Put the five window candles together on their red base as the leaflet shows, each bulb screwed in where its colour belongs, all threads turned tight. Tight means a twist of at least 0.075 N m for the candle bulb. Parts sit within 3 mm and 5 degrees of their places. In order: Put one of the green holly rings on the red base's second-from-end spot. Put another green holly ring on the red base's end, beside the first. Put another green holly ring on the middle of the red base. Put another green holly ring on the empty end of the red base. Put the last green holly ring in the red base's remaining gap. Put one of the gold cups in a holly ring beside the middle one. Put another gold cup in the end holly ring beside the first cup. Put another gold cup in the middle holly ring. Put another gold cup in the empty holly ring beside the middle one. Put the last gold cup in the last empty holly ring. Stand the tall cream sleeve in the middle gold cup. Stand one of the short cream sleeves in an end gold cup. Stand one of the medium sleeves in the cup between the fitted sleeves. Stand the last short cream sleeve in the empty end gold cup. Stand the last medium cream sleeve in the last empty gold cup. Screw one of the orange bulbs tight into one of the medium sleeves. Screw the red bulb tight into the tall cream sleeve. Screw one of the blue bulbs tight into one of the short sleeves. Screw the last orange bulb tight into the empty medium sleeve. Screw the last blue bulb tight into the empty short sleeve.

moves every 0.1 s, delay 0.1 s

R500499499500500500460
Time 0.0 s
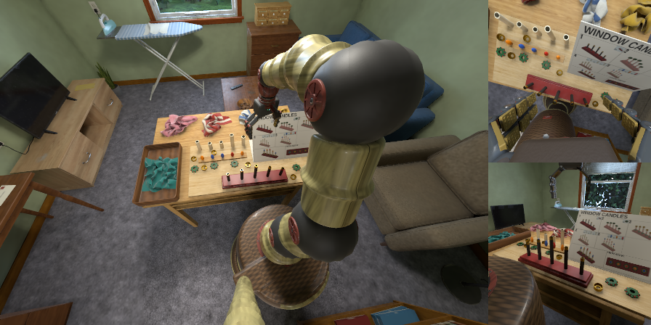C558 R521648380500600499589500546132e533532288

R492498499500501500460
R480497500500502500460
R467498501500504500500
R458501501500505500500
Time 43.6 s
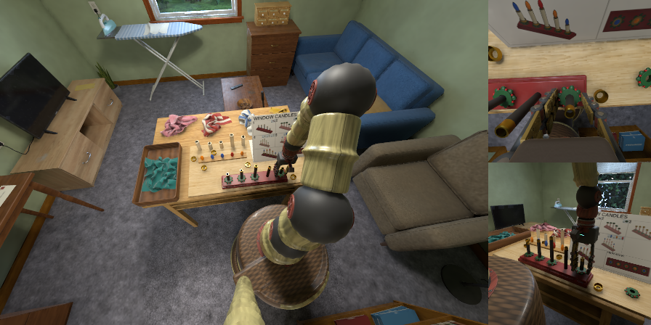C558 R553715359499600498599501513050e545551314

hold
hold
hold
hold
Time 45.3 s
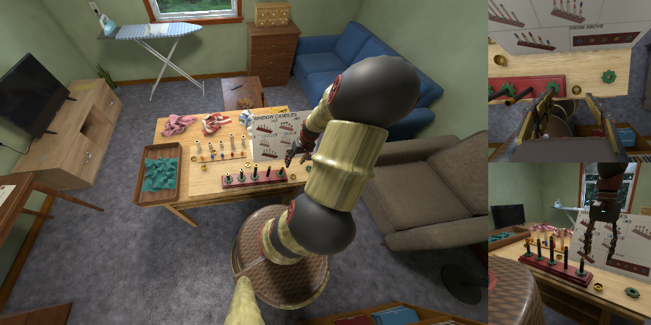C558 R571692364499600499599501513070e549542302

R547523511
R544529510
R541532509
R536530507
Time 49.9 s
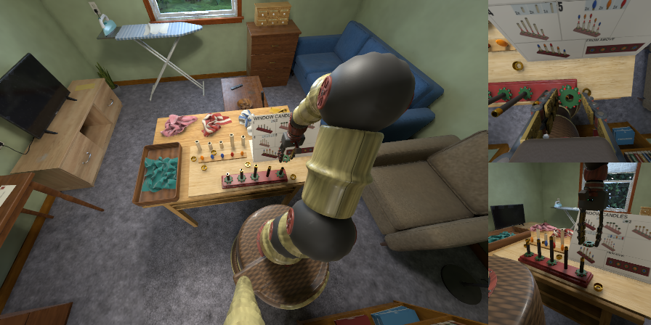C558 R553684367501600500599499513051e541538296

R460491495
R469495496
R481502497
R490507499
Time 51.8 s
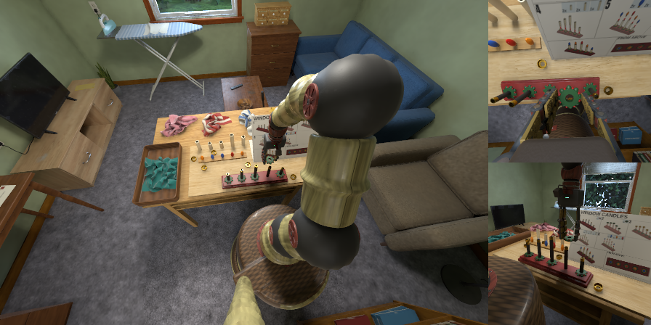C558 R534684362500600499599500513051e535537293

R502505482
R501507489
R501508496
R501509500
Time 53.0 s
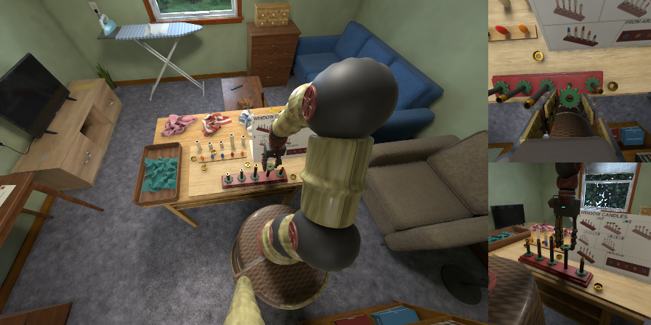C558 R535693357500600499599500513051e535539295

R500541499e500518538
R500541499e500520538
R501537499
R500527499
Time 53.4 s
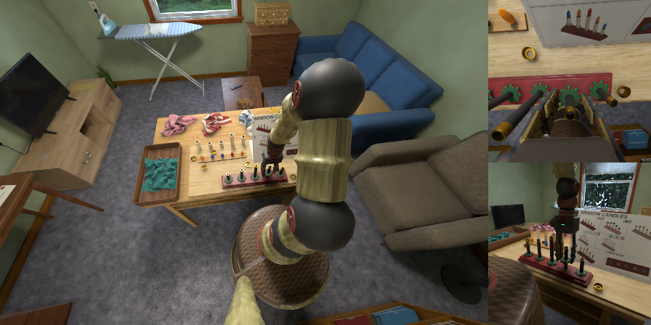C558 R535709357500600498599500513051e535546308

R500519498501500500511
R500510498
hold
hold
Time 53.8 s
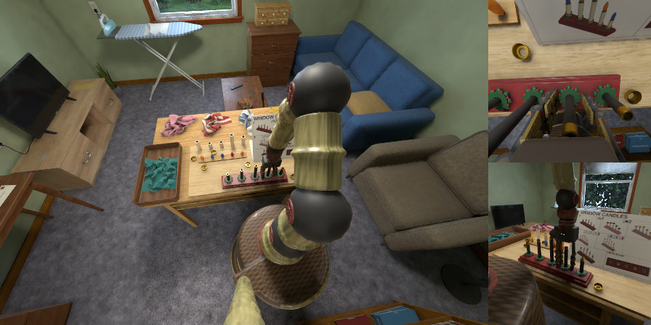C558 R535716357500600499599500513051e535551316

hold
hold
hold
hold
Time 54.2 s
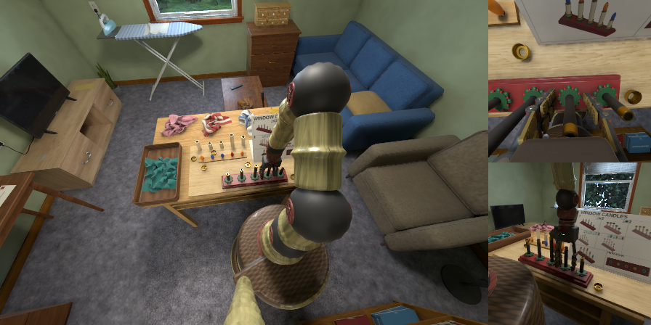C558 R535717357500600499599500513062e535551316

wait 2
R500487499
R500473499
R500457499
R500449499
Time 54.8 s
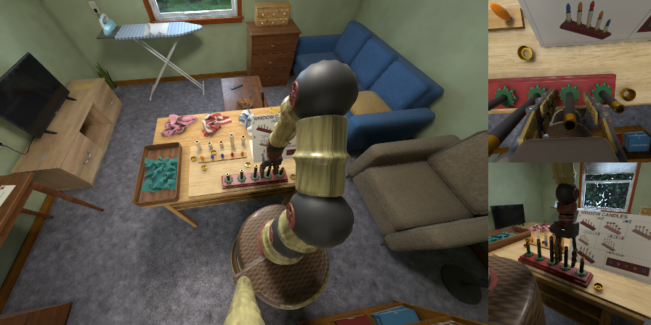C558 R535710356500600499599500513062e535548311

R500444499
R500444500
R499449500
R496456502499501500490
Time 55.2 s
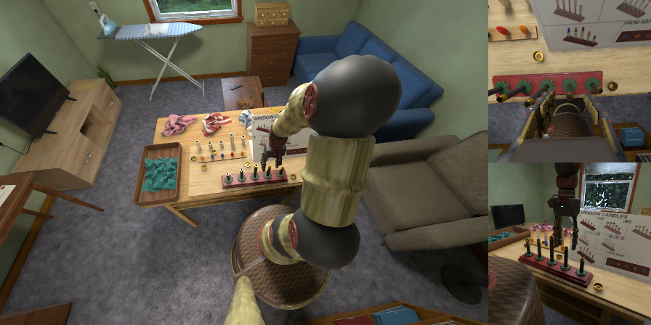C558 R534688357500600500599500513062e535538294

R488469506
R479480512
R468493517499501501500
R460500522500502501500
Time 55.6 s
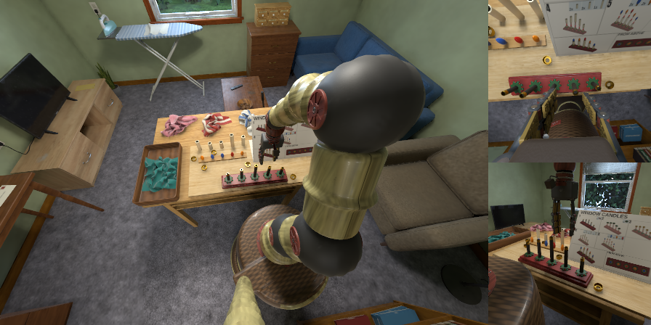C558 R528677361501600499599500512053e534534287

R455505524500503501500
R453506525501503501500
R452506525
R451506525501502501500
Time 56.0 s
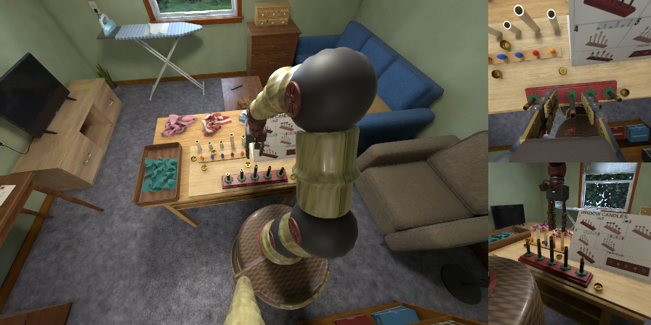C558 R510679370501600499600499508052e529537296

R451508525500503501500
R453512525500503502500
R455518525501503502500
R456522524
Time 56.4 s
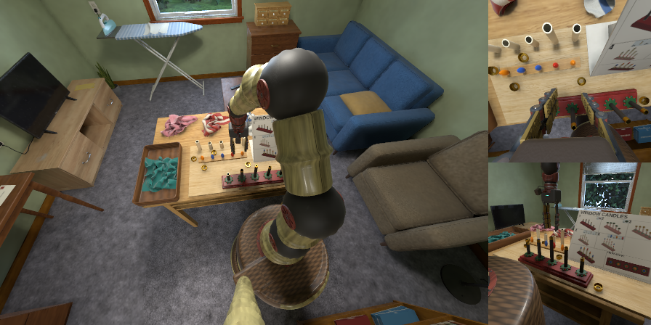C558 R491684380501600499600499504052e520542308

R457526523501502501500
R458527523501503501500
R459528522501503501500
R459527522501502502500
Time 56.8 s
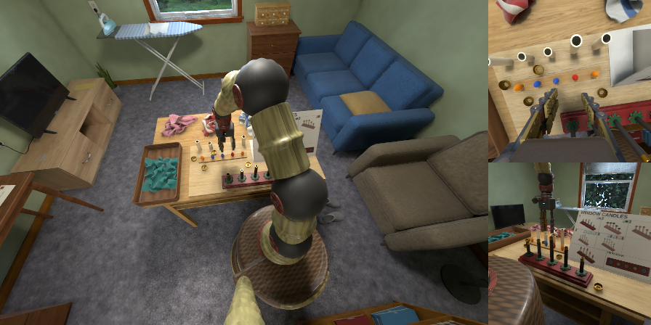C558 R473695390501600499600499501052e509552320

R459527522501502502500
R460527522501503501500
R465524520
R471521516501502501500
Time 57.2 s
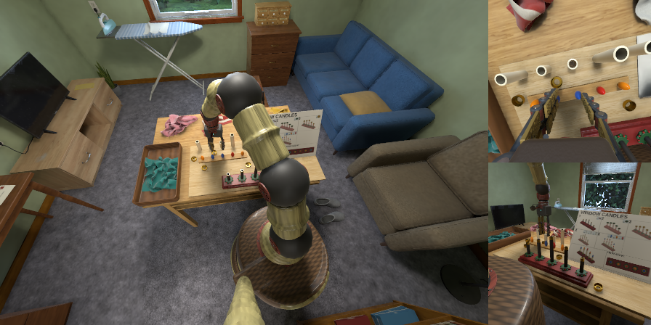C558 R457706398501600499600499497052e498564330

R482517510
R492515505
R499508502
hold
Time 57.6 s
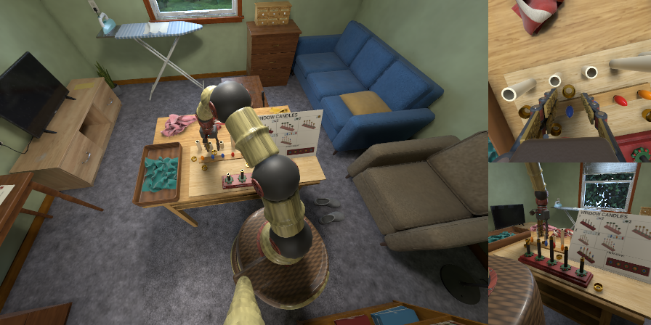C559 R450714402501600499600499496052e492573335

hold
R501499500500501501500
R501499500
hold
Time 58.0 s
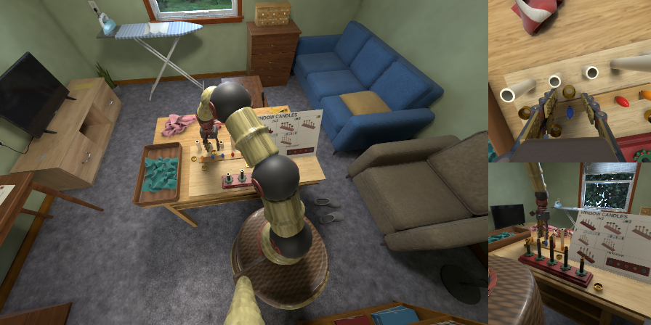C558 R450714402500600499600500495052e492573336

hold
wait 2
R503498499
hold
hold
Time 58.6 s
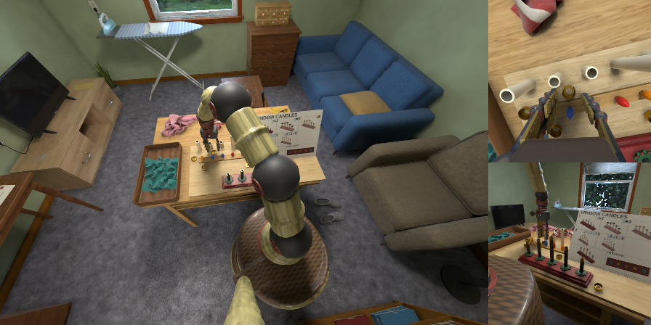C558 R450714402500600499600500495052e492573336

R501498500
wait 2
R501509500
R501519500
R501524499
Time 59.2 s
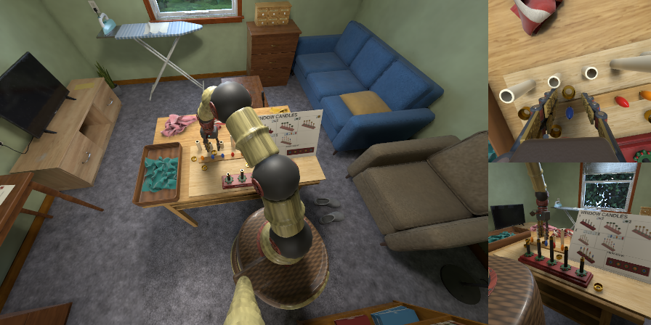C558 R450715403499600499600501495052e492574337

R501519500
R501509500
hold
R501497499
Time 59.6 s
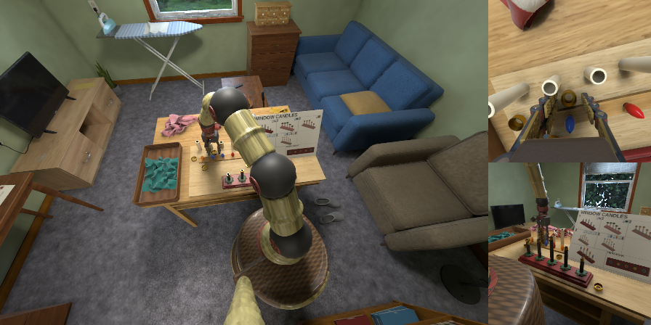C559 R450724402500600499600500495052e490579339

R501498499500500500472
hold
hold
hold
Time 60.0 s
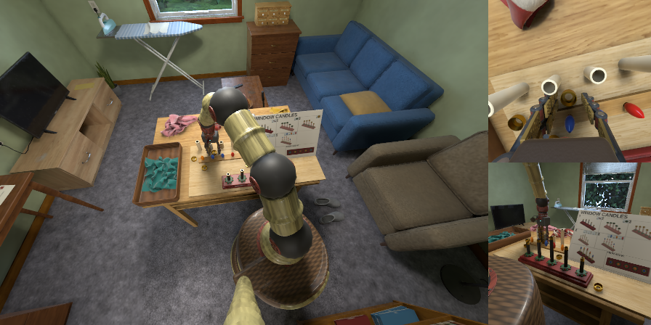C558 R450723402500600499600500495052e490579339

hold
hold
hold
hold
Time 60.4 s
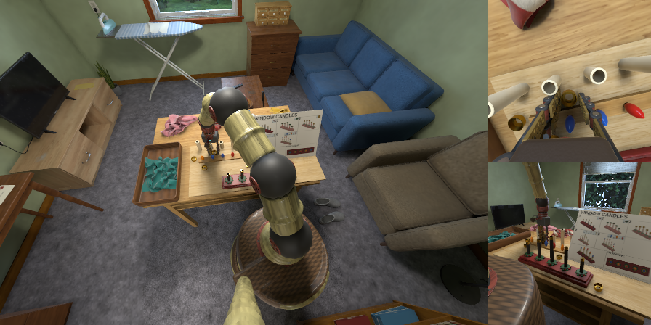C558 R450723402500600499600500495035e490579339

hold
hold
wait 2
R501486499
R502472498
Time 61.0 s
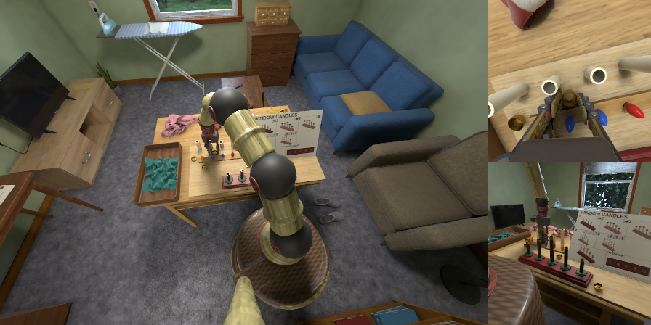C558 R450723402500600499600500495034e490579339

R507456494501499500500
R514451487500498500500
R523454478500498500500
R531461470499497500500
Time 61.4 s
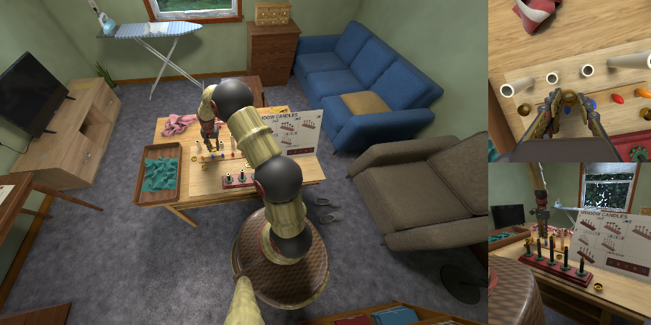C559 R453709400499600500600501497034e495569332

R537470464499497499500
R540475462499496499500
R541479460499496499500
R541478461499496500500
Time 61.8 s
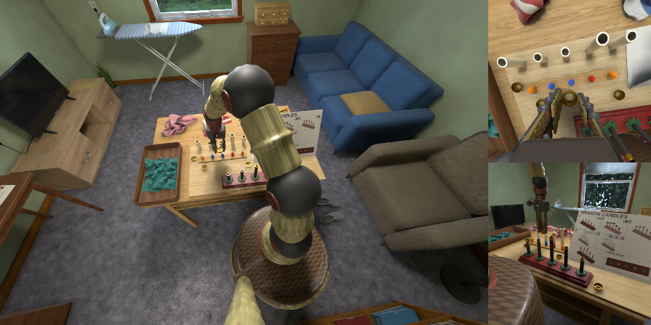C558 R466696387499600501600501501034e504554320

R541478460499496499500
R541479461499496499500
R540479462499496499500
R537480464498496499500
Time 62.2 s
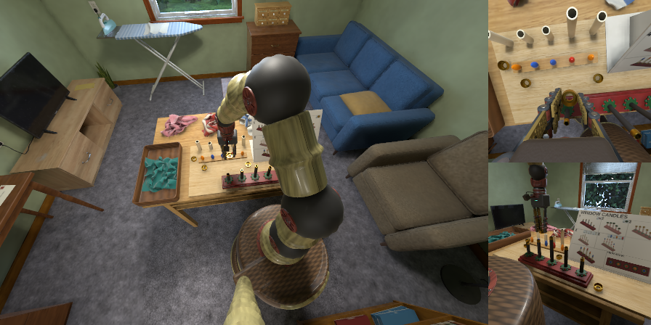C558 R482688372499600501600501507034e515543305

R532484469498497499500
R525489476499498499500
R516498485499498499500
R509505492
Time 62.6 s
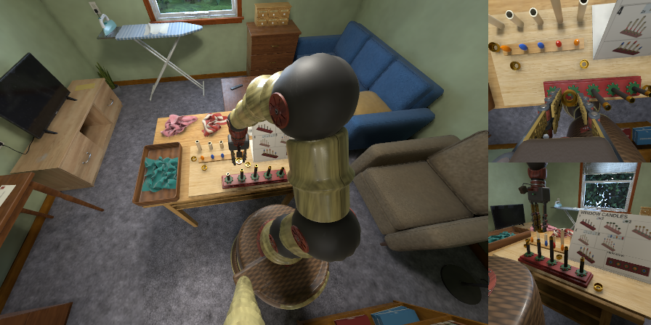C558 R494681360499600500599501511034e524537293

hold
R502501499
hold
hold
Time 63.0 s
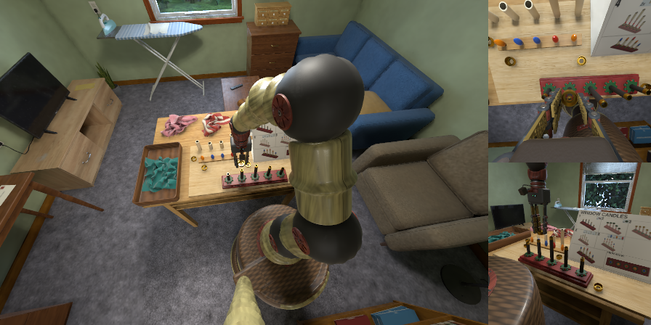C558 R496683358500600499599500512034e524537292

hold
hold
hold
hold
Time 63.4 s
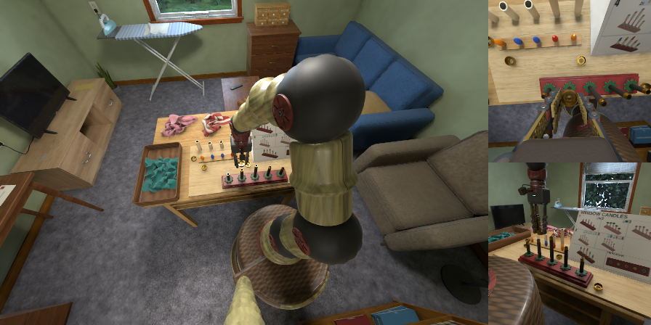C558 R496683358500600499599500512034e524537292

hold
R501502492
R502505486
R503507485
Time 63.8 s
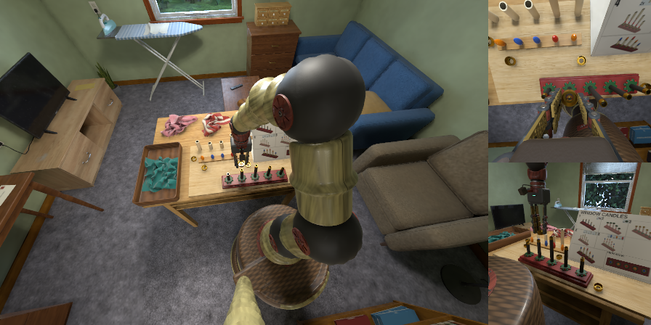C558 R496683357500600499599500512034e524537292

R502506490
R501507495
R501507498
R501508500
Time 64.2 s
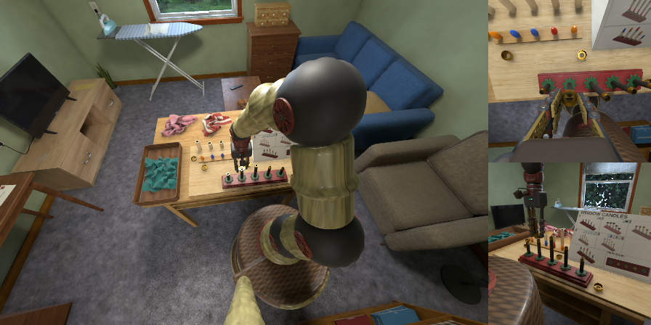C558 R496687353500600499599500512034e524537292

R501507500
hold
hold
hold
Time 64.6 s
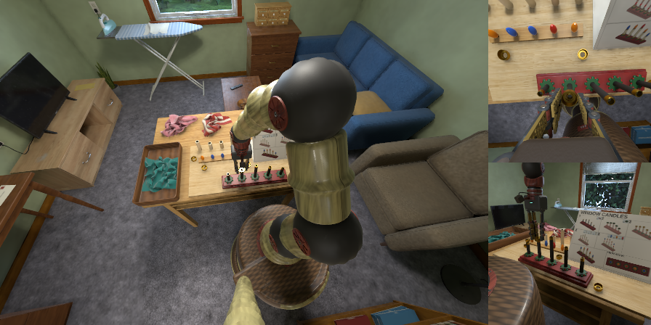C558 R496690352500600499599500512034e523539294

hold
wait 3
R501499500
hold
hold
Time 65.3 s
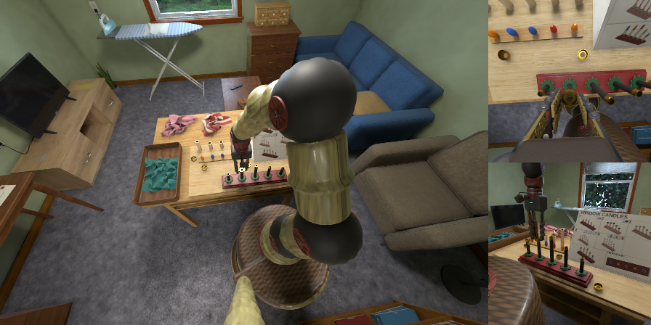C558 R496690353500600499599500512034e523539294

hold
R501508499
R501519499
R501530500
R501536500
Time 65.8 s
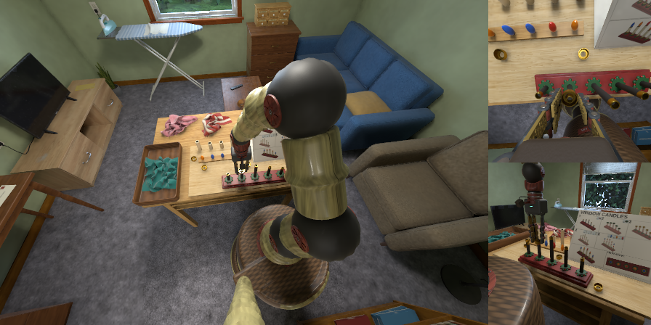C558 R496695353500600499599500512034e522540297

R501536500
R500532499
R501524499
R501516499501500501511
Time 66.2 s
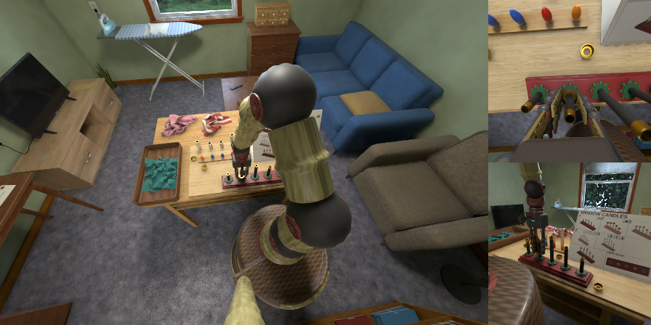C558 R496710352500600499599500512034e517547307

R501508500
hold
hold
hold
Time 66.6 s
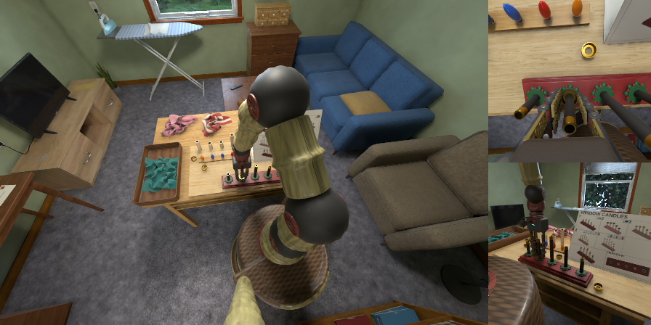C558 R496713353500600499599501512034e516550311

hold
hold
hold
hold
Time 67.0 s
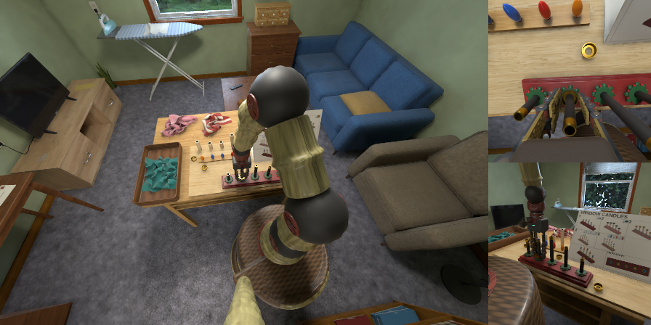C558 R497713353500600499599501512043e516550311

R501498498
hold
hold
hold
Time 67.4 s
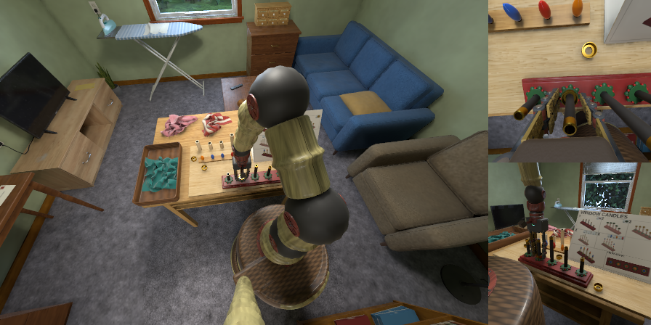C558 R496713353500600499599501512045e516550310

R501487500
R501473500
R501457500
R501450498
